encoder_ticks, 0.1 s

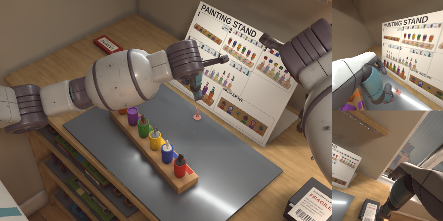R joints 105 55 -92 115 54 -74 72, 706 -208 400, 12 1 -99, 99 -10 12, 119, tips 21 -14 152, 30 130 154, 6 130 155. L joints 44 24 -36 97 0 -103 92, 754 221 132, 19 -8 -98, -46 -89 -2, 20, tips 24 -30 133, 26 -87 135, 9 -54 93. Torso joints 561. Camera 55 -473 997, 46 55 -70, 76 -64 0
3248,2675,1006,3361,2667,1202,2864,119,21,-14,152,30,130,154,6,130,155,2551,2323,1642,3149,2048,871,3095,20,24,-30,133,26,-87,135,9,-54,93,561

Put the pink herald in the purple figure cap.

3247,2675,1006,3361,2667,1202,2865,119,21,-14,152,30,130,154,6,130,155,2563,2292,1628,3102,2010,860,3129,20,24,-30,133,26,-87,135,9,-55,93,561
